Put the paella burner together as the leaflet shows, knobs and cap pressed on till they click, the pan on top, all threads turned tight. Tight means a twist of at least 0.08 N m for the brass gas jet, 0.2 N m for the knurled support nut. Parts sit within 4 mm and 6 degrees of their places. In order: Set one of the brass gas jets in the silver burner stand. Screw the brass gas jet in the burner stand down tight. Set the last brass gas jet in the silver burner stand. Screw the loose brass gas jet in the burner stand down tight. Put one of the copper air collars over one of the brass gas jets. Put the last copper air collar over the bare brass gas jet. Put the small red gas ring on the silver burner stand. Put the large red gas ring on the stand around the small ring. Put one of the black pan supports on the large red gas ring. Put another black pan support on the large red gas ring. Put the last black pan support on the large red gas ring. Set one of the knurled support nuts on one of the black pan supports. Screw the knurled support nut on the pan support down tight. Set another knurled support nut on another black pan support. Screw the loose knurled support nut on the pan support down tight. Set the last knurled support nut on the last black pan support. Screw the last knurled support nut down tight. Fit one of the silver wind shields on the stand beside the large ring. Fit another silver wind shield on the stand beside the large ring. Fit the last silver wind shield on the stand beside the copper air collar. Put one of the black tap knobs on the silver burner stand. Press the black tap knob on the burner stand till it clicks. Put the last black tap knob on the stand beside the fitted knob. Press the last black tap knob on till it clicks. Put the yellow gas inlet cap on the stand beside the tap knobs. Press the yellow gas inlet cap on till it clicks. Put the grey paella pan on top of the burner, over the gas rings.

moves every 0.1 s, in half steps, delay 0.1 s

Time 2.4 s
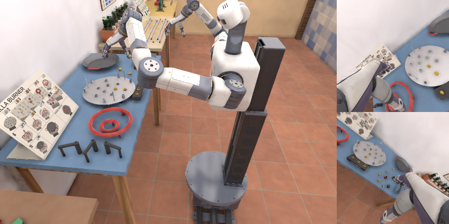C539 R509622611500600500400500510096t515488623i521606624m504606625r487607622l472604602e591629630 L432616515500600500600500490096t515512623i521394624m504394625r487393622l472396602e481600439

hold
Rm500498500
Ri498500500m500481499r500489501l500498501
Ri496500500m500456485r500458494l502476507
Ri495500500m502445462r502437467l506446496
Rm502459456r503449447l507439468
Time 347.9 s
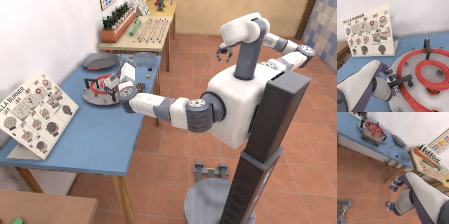C539 R586647572500600500412500547035t515522624i524571625m506571625r490540566l478540560e678622527 L410679531485594529588500547025t515473624i524433626m507433626r490460563l478460558e456637447

Lr500500502l501500502
L500494497r500500502
L503468490500504500500r500500502l501500501
L505440476498512499500e473472462
L510428454497524498500
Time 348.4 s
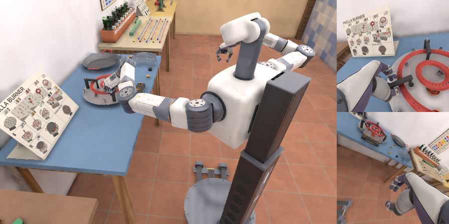C539 R586648572500600500412500547035t515522624i524571625m506571625r490540566l478540560e678622527 L410675530486594529589500545025t515473624i524433626m507433626r490460566l479460559e454635443

L515438434494534498500
L518456421492538497500
L518472421492538497500
L518480423492540497500
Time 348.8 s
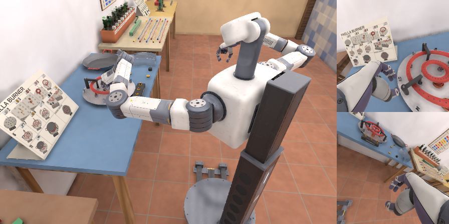C539 R586647572500600500412500547035t515522624i524571625m506571625r490540566l478540560e678622526 L414663514494596528598500520025t515473624i524433626m507433626r490460566l479460560e445632424

L520482425491540498500e480490397
L521484423491540498500e486486399
L519484422491540498500
L518484423493540500500
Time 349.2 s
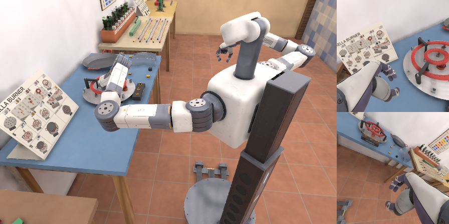C539 R586648572500600500412500547035t515522624i524571625m506571625r490540566l478540560e678622526 L418660498502597522600500492025t515473624i524433626m507433626r490460566l479460560e442630403

L518484423492540501500
L521484423492540501500
L521484423492540501500
L521484423493540502500
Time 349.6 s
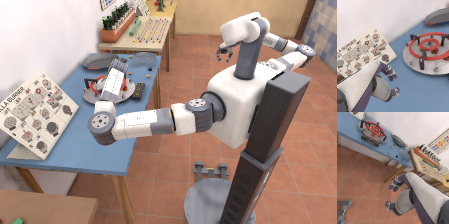C539 R586647572500600500412500547035t515522624i524571625m506571625r490540566l478540560e678622526 L421657484506598516595500468025t515473624i524433626m507433626r490460566l479460560e443628384

L519484422493540502500
L519484422493540502500
L520484425493538502500
L520484425494540505500
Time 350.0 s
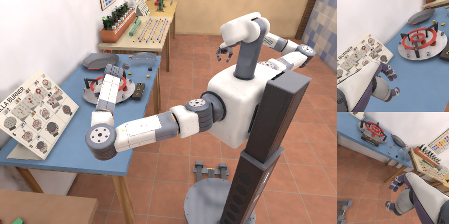C539 R586647572500600500412500547035t515522624i524571625m506571625r490540566l478540560e678622526 L426653466507599509580500440025t515473624i524433626m507433626r490460566l479460560e449625366

L521484423494540505500
L521484423494540505500
L523482424494538505500
L521484423495540506500
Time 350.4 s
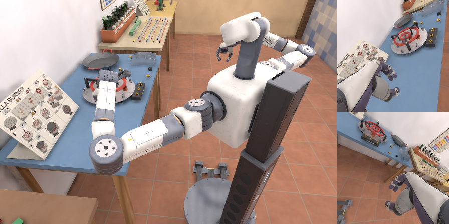C539 R586647572500600500412500547035t515522624i524571625m506571625r490540566l478540560e678622526 L430650450504600503561500420025t515473624i524433626m507433626r490460566l479460560e458621350

L521484426496540505500
L518486433496534505500
L514490448498526503500
L509494469499516502500
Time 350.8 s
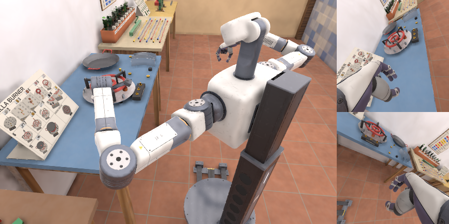C539 R586647572500600500412500547035t515522624i524571625m506571625r490540566l478540560e678622526 L433647437501600501542500409025t515473624i524433626m507433626r490460566l479460560e468617338

hold
hold
hold
hold
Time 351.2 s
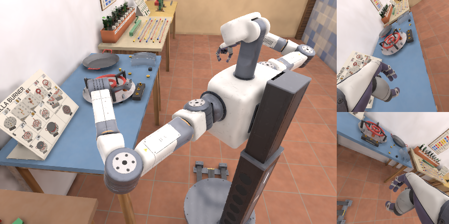C539 R586647572500600500412500547035t515522624i524571625m506571625r490540566l478540560e678622526 L433647435501600500537500407025t515473624i524433626m507433626r490460566l479460560e470617337

hold
B501499504
B503497511
B505495520
B507492529
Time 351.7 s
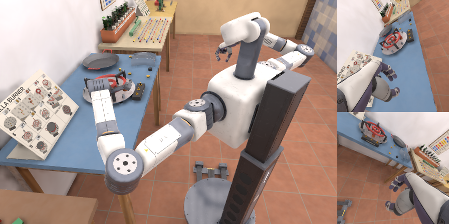C539 R583647573500600500411500545035t515522624i524571625m506571625r490540566l478540560e675622531 L433647433501600501539500408025t515473624i524433626m507433626r490460566l479460560e472617336

B509489537
L500500500 B512486545
B513484551
B514481558
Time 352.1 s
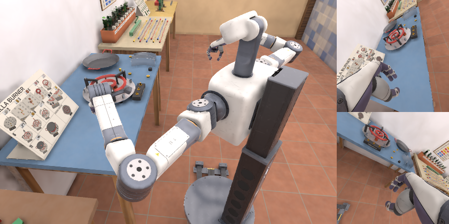C539 R564647580500600500405500533035t515522624i524571625m506571625r490540566l478540560e662622549 L434647421501600501551500414025t515473624i524433626m507433626r490460566l479460560e485617330

B514478564
B515475570
B516472575
B514470577
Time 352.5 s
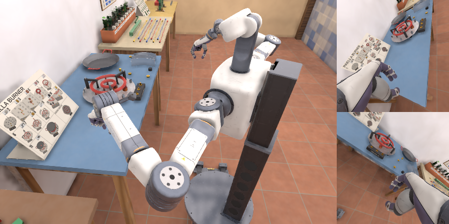C539 R536647585500600500401500513035t515522624i524571625m506571625r490540566l478540560e638622575 L441647403501600501568500426025t515473624i524433626m507433626r490460566l479460560e509617325

B513467580
B512465583
B510463586
B508463585
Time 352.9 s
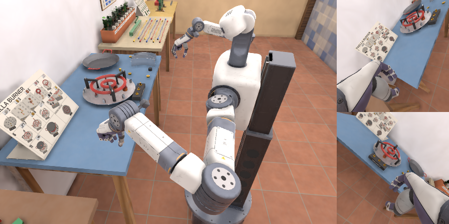C539 R509647586500600500400500492035t515522624i524571625m506571625r490540566l478540560e607622601 L454647388500600501582500442025t515473624i524433626m507433626r490460566l479460560e542617326

B506462585
B503462584
B500464583
B498466579
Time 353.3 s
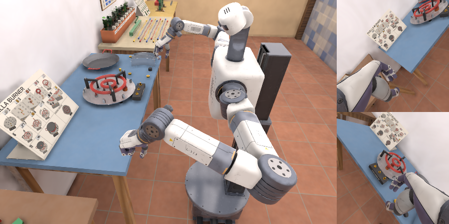C539 R481648580500600500405500467035t515522624i524571625m506571625r490540566l478540560e574622618 L477647375500600501593500464025t515473624i524433626m507433626r490460566l479460560e578617336

B497468575
B496471569
B494474566
B493477559
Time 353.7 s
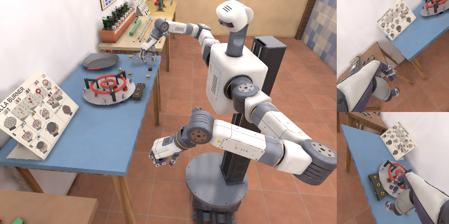C539 R461648567500600500416500446035t515522624i524571625m506571625r490540566l478540560e546622625 L506647367500600501599500487025t515473624i524433626m507433626r490460566l479460560e609617351

B494480553
B494484545
B494487539
B495489531
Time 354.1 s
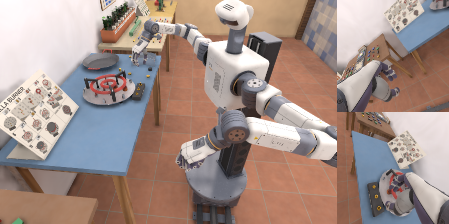C539 R452648556500600500424500435035t515522624i524571625m506571625r490540566l478540560e528622626 L525647365500600501600500501025t515473624i524433626m507433626r490460566l479460560e629617363

B496492523
B498496514
B499498505
hold
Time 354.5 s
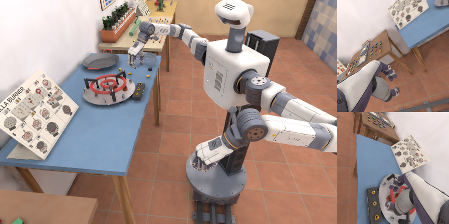C539 R450647552500600500428500431035t515522624i524571625m506571625r490540566l478540560e522622626 L531646365500600501600500506025t515473624i524433626m507433626r490460566l479460560e635617368

hold
hold
hold
hold
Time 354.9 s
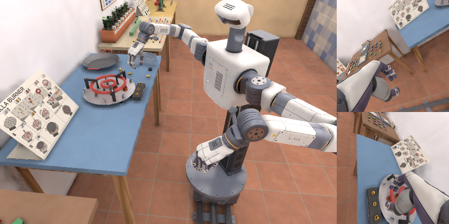C539 R450647553500600500427500431035t515522624i524571625m506571625r490540566l478540560e522622626 L531647364500600501600500506025t515473624i524433626m507433626r490460566l479460560e635617368

hold
R500498500 L500498500
Re496512499 Le497514498
Re492524497 Le494528495
Re488534496 Le489538494
Re486534495 Le486540492
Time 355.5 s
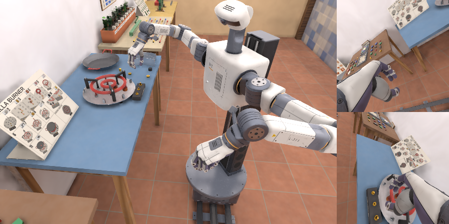C539 R450647553500600500427500431035t515522624i524571625m506571625r490540566l478540560e521626625 L531646365500600501600500506025t515473624i524433626m507433626r490460566l479460560e634621367

Re485536493 Le486542492
Re485536493 Le484542491
R500500500e485532493 L500500500e484538491
Re488526496 Le488530493
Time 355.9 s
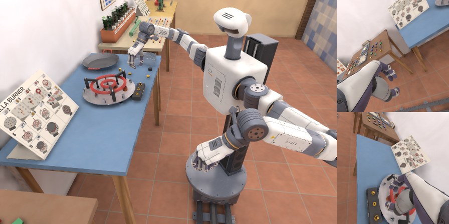C539 R450647553500600500428500431035t515522624i524571625m506571625r490540566l478540560e518633624 L531646365500600501600500506025t515473624i524433626m507433626r490460566l479460560e631630365

R500502500e491518496 L500502500e491520496
Le494510498
hold
hold
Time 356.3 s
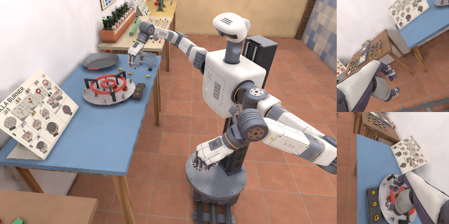C539 R450648553500600500428500431035t515522624i524571625m506571625r490540566l478540560e517635624 L531647365500600501600500506025t515473624i524433626m507433626r490460566l479460560e630633365

R494506531500510500500
R488514566500522503500
R483520592499530504500
R481522604501534506500
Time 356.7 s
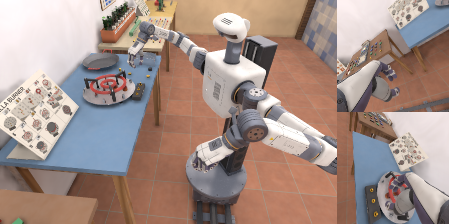C539 R448650563498600500420498441035t515522624i524571625m506571625r490540566l478540560e524637626 L531647364500600501600500506025t515473624i524433626m507433626r490460566l479460560e630632365

R478524609502536504500
R479524607502536504500
R479524607502534504500
R479524610504534505500
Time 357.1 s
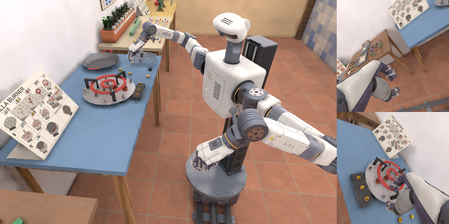C539 R444655586496600501407496463035t515522624i524571625m506571625r490540566l478540560e536638629 L531647364500600501600500506025t515473624i524433626m507433626r490460566l479460560e630632365

R478522609504536505500
R479524607502536504500
R479524607503536502500e523504503
R478524609505536504500e514506501
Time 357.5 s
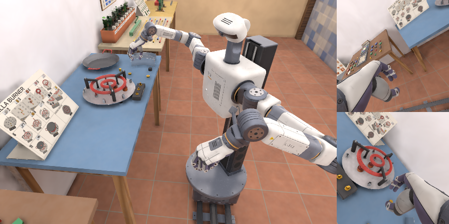C539 R440659608494600504401495487035t515522624i524571625m506571625r490540566l478540560e542638630 L531647364500600501600500506025t515473624i524433626m507433626r490460566l479460560e630633365

R478522609505536504500
R478524609505536504500
R479524607505536504500
R477522606505536504500 L500500500
